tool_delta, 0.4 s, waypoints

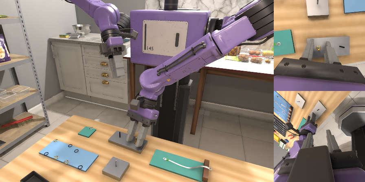R -67 229 620, 19 91 -38, -39 42 82, 40. L -6 424 488, -28 90 -34, -77 0 64, 32. Base. Camera 453, 0 43 90, 100 0 0

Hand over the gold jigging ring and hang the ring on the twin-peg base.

R500500500 L508499482 B500500500
